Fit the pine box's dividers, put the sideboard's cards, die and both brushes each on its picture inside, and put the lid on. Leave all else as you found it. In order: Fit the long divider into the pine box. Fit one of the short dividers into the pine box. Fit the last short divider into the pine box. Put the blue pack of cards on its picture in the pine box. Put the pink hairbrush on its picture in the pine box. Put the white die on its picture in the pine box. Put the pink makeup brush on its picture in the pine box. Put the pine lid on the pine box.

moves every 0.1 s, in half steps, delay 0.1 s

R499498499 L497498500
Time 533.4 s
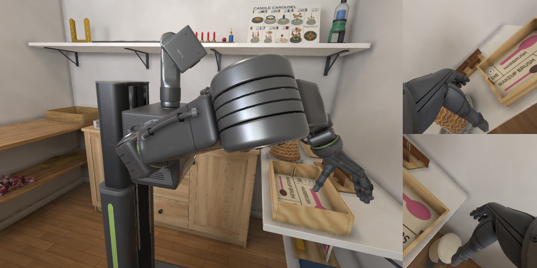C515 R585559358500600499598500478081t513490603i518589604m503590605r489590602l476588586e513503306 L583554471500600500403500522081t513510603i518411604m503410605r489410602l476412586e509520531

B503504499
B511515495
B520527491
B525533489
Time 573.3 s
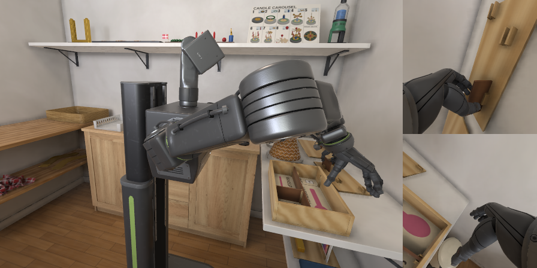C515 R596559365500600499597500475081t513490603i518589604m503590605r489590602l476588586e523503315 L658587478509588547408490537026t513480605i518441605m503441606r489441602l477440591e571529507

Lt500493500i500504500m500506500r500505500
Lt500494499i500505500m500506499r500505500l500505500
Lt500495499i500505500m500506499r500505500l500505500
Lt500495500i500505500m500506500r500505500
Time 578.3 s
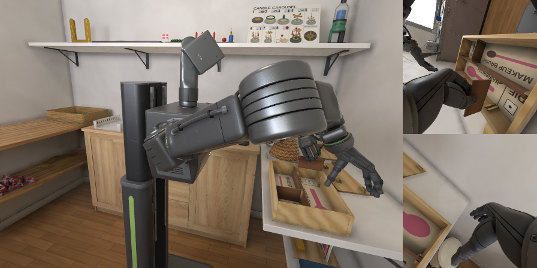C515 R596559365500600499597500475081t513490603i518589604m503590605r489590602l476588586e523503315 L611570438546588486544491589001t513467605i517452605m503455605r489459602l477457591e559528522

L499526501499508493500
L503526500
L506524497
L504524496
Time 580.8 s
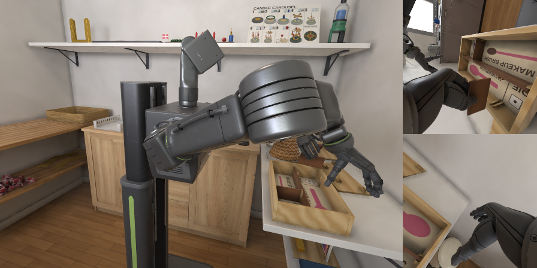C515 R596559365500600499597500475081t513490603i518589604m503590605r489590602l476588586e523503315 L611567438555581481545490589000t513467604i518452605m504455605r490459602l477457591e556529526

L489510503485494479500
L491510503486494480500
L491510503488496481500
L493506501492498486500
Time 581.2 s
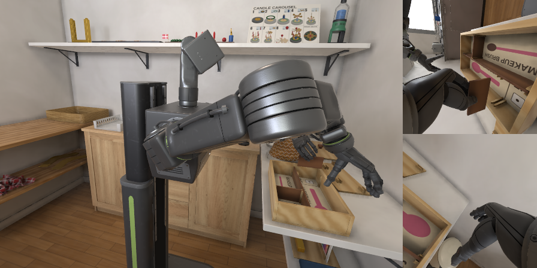C515 R596559365500600499597500475081t513490603i518589604m503590605r489590602l476588586e523503315 L610569439565573477541492591000t513467604i518452605m504455605r490459602l477457591e551532530

hold
L496500499
hold
hold
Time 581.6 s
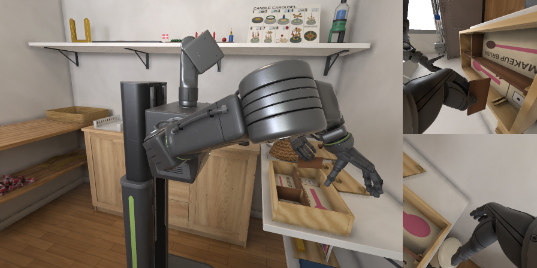C515 R596559365500600499597500475081t513490603i518589604m503590605r489590602l476588586e523503315 L609570439569568475540493591000t513467604i518452605m504455605r490459602l477457591e549533532

hold
L497504497503500506500
L499510496503502511500
L500516494503502514500t501490497i499506498
L502520493503502514500
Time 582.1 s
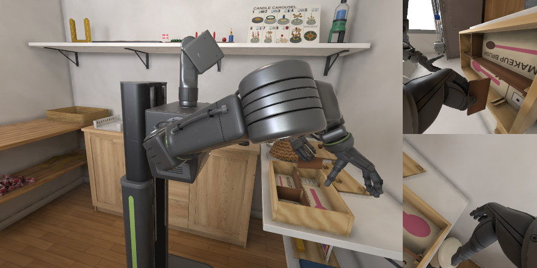C515 R596559365500600499597500475081t513490603i518589604m503590605r489590602l476588586e523503315 L609571439568569475540494591000t513467604i518452605m504455605r490459602l477457591e550533531

L503520494
L506518494503502506500
L507518496
L506518497
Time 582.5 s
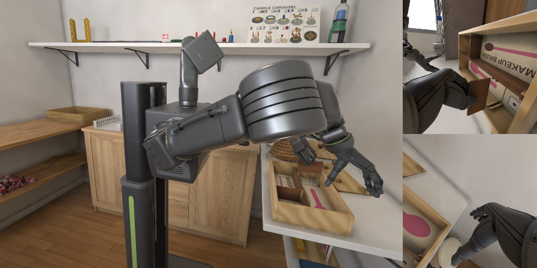C515 R596559365500600499597500475081t513490603i518589604m503590605r489590602l476588586e523503315 L610574438563574475542495591001t513467604i518452605m504455605r490459602l477457591e552533529

L501522499
L499522499
L497516500
hold
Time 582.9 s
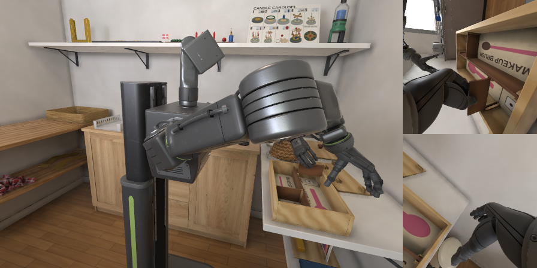C515 R596559365500600499597500475081t513490603i518589604m503590605r489590602l476588586e523503315 L611577438563574475542495590000t513467604i518453605m504455605r490459602l477457591e553534529

hold
hold
hold
L497512497500498500500e506496494
L496526496501496499500
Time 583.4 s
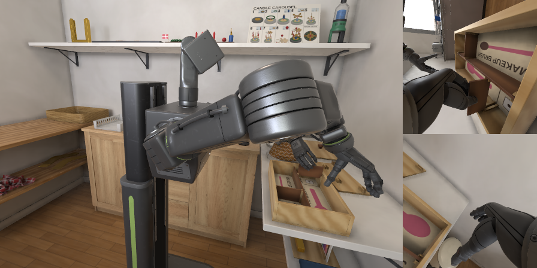C515 R596559365500600499597500475081t513490603i518589604m503590605r489590602l476588586e523503315 L611579438563574475542495590000t513467604i518453605m504455605r490459602l477457591e553534529

L496542496501494496500
L496548496501494496500
L494546497
L494538497501496499500t501492497i500504499m500504498
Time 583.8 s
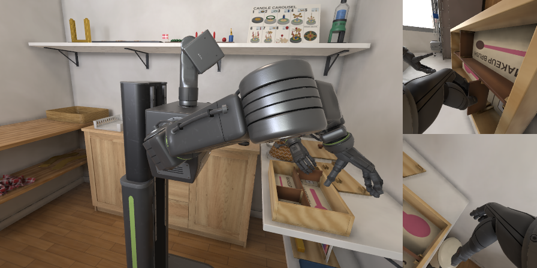C515 R596559365500600499597500475081t513490603i518589604m503590605r489590602l476588586e523503315 L611584437564573477540494592001t513467604i518453605m504455605r490459602l477457591e553535528

L496524496t500497499i500501500m500501499
Lt500501500i500499500m500499500l500499500
L497504497i500498500m500498500r500498500l500498500
Lt501501500i500497500m500497501r500497500l500497500
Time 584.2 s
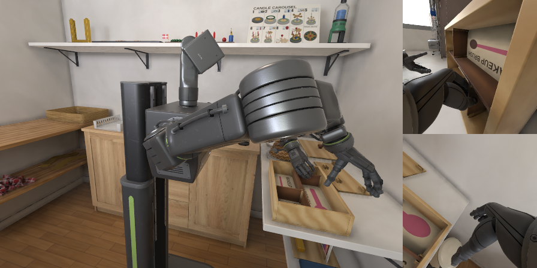C515 R596559365500600499597500475081t513490603i518589604m503590605r489590602l476588586e523503315 L611588437565573479538493592002t513469605i518453605m503455605r490459602l477457591e554536528

Lt501501499i500497500m500497500r500496500l500497500
Lt500505499i500494500m500493500r500492500l500494500
Lt500507499m500493500r500492500l500491500
Lt500505500r500491500l499492500
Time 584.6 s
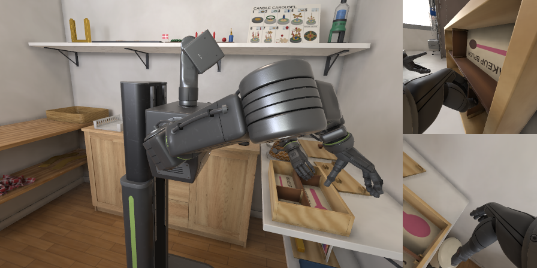C515 R596559365500600499597500475081t513490603i518589604m503590605r489590602l476588586e523503315 L610589437565573479538493592009t513472604i518449605m503451605r490454602l477453591e554536528

Ll500493500
Lr499496500
Lt500499500
hold
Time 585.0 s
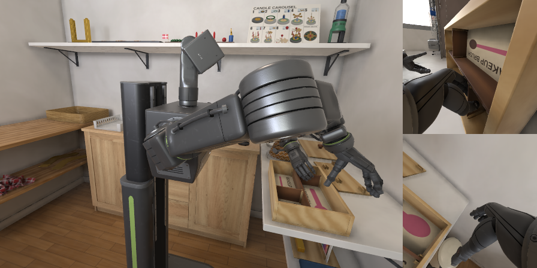C515 R596559365500600499597500475081t513490603i518589604m503590605r489590602l476588586e523503315 L610589437565573479538493592019t513477604i518445605m503446605r490445602l477443591e554536528

hold
R486490491500494497500 L497484500
R471480481502486493500 L497466500
R447464465502472487500 L497436500
R424448448502460482500 L496414499499496501500
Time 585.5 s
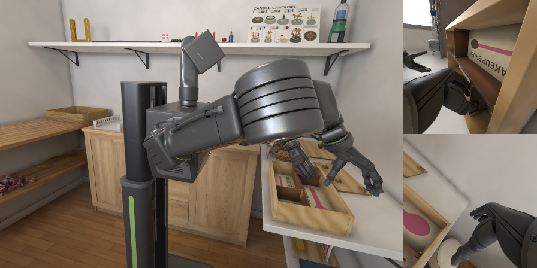C515 R594558364502600500598498479081t513490603i518589604m503590605r489590602l476588586e521503314 L611586437565573479538493592018t513476604i518445605m503445605r489445602l477443591e554536528

R405434434500448477500 L493412498494482506500e489474508
R392426424500440475500 L489422500490468513500e490474504
R389424423502438473500 L486440503486452517500e487476507
R395430429502442476500 L483452503483442522500
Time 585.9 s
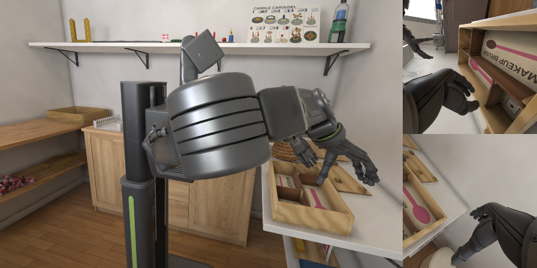C515 R581548354513599502599487505081t513490603i518589604m503590605r489590602l476588586e501507300 L610574437564575483529497596018t513476604i518445605m503445605r489445602l477443591e552532529

R416442442502452479500 L482458504481434524500
R437456458502464484500 L483462505480432525500
R462472475 L483464505478430527500
L484464507477430525500
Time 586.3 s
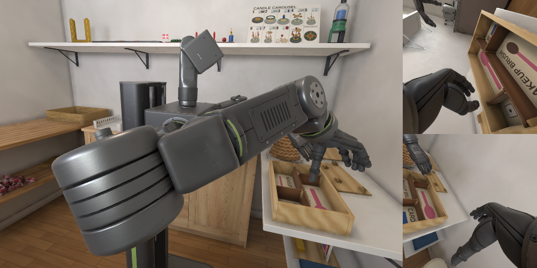C515 R568539346523597507592476529081t513490603i518589604m503590605r489590602l476588586e480520292 L607568438557582497495507600018t513476604i518445605m503445605r489445602l477443591e550530530

L483464505477430525500
R496498499500498500500 L483464508478430524500
L483464508480430525500
L483464508480432525500
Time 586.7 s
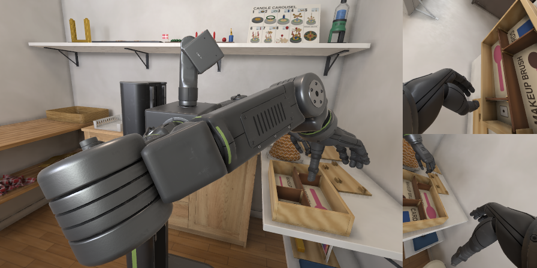C515 R567538345524597508591475532081t513490603i518589604m503590605r489590602l476588586e477522292 L604563440545589506458515590018t513476604i518445605m503445605r489445602l477443591e551528529

L483462508480432525500e519470479
L482464507480432525500e520464475
L483464508480430525500e520462475
L483464508478430527500e516454473
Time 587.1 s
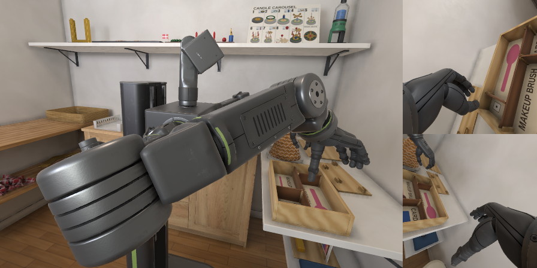C515 R567538345524597508591475532081t513490603i518589604m503590605r489590602l476588586e477522292 L601557441529595510427515567018t513476604i518445605m503445605r489445602l477443591e554525527

L484464510480430525500e510440470
L484464510480432525500e502432473
L484468510481436524500e496428473
L484470510483442522500e490432476
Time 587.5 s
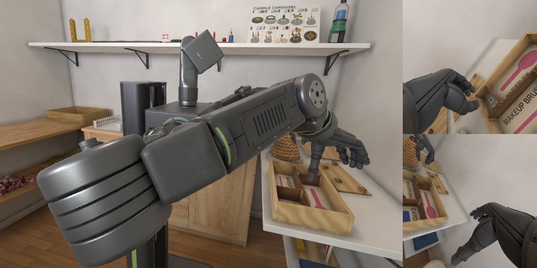C515 R567538345524597508591475532081t513490603i518589604m503590605r489590602l476588586e477522292 L598552442512599506406509534018t513476604i518445605m503445605r489445602l477443591e555517523

L487476510487452518500e489442480
L490480507490464513500e490456484
R499498501 Le495472489
L497492503497490503500
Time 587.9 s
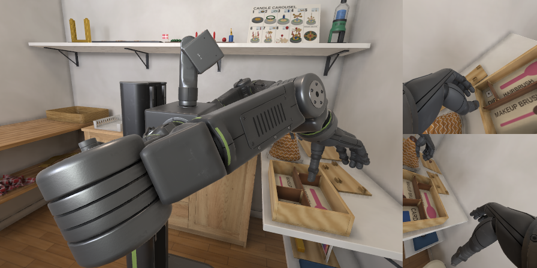C515 R567538345524597508591475532081t513490603i518589604m503590605r489590602l476588586e477522292 L596549443501600501400501509018t513476604i518445605m503445605r489445602l477443591e554507520

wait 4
L497500500
R496498501
hold
L499500501
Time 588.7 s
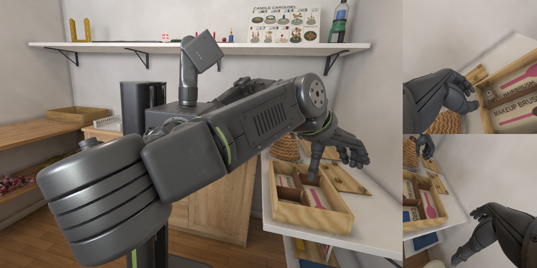C515 R567538345524597508591475532081t513490603i518589604m503590605r489590602l476588586e477522292 L596548443500600500400500506018t513476604i518445605m503445605r489445602l477443591e553505519

hold
hold
R499494501 L499496501
R499482501e501482501 L499484501e501484499
R499464501e501462501 L499464501e501464499
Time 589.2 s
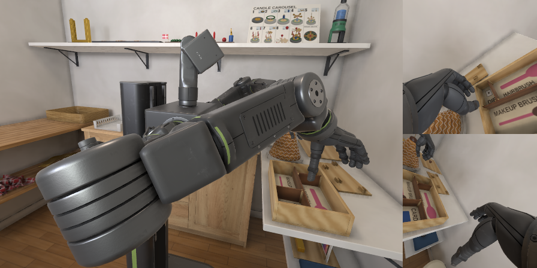C515 R567538345524597508591475532081t513490603i518589604m503590605r489590602l476588586e476522292 L596548443500600500400500506018t513476604i518445605m503445605r489445602l477443591e553506519

R499446501e501444501 L497444500e501446499
R496432501e501436501 L496430501e499436499
R496428501e504434501 L496428501e499436499
R497430500e503436500 L499430501e499436499
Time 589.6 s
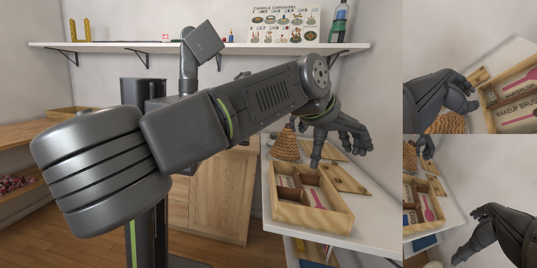C515 R567530345524597508591475532081t513490603i518589604m503590605r489590602l476588586e477515292 L596540443500600500400500506018t513476604i518445605m503445605r489445602l477443591e553499519

R499434501e503436500 L499436501e501438499
R499440501e503438500 L499442501e501440499
R499452501e500444500 L499454501e503444500
L499470501
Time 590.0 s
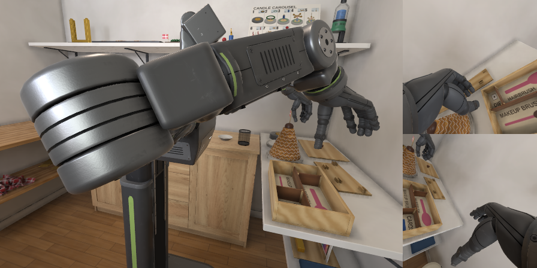C515 R567520345524597508591475532081t513490603i518589604m503590605r489590602l476588586e477506292 L596530443500600500400500506018t513476604i518445605m503445605r489445602l477443591e553489519

hold
R497494500
hold
hold
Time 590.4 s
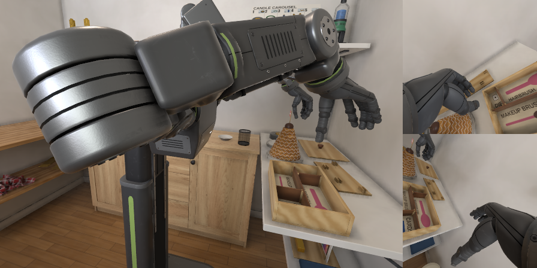C515 R567517345524597508591475532081t513490603i518589604m503590605r489590602l476588586e476501292 L596528443500600500400500506018t513476604i518445605m503445605r489445602l477443591e553485519

hold
B500500501
B499502509
B496505525
R499498504 B493509543
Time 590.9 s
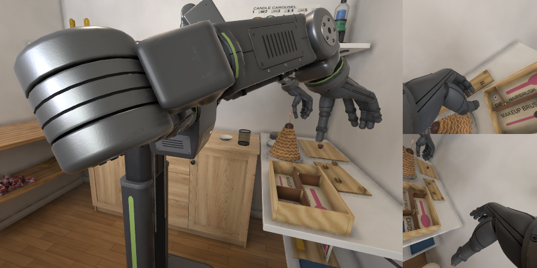C515 R567517345524597509591475533081t513490603i518589604m503590605r489590602l476588586e477501292 L596527444500600500400500505018t513476604i518445605m503445605r489445602l477443591e552484520

B491511557
B489513565
B489514568
B489513566
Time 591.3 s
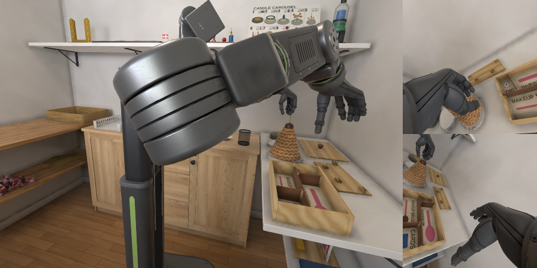C515 R575517366522597512585475546081t513490603i518589604m503590605r489590602l476588586e494501299 L589528468500600500400500490018t513476604i518445605m503445605r489445602l477443591e534485536

B491511558
B493509544
B496506526
B498502511
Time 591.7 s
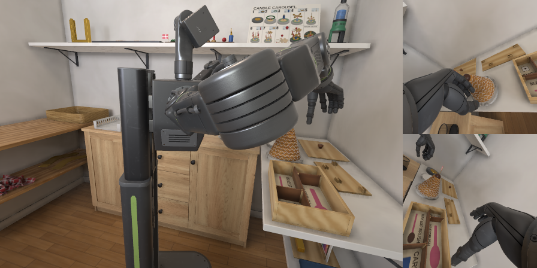C515 R580517389520597515576475560081t513490603i518589604m503590605r489590602l476588586e512501309 L577527492501600500403501474018t513476604i518445605m503445605r489445602l477443591e512485550

B500501508
B501503515
B501505526
B500507536
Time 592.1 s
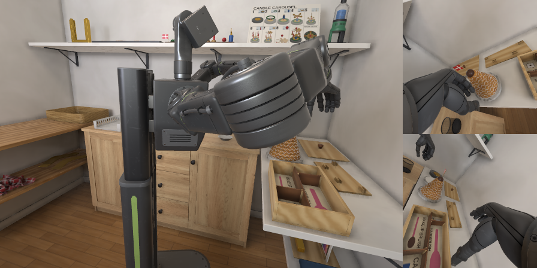C515 R582517393519597516574475562081t513490603i518589604m503590605r489590602l476588586e516501312 L575527496500600501405500470018t513476604i518445605m503445605r489445602l477443591e507484552

B500509545
B500511554
B501513561
L497500500 B500514568
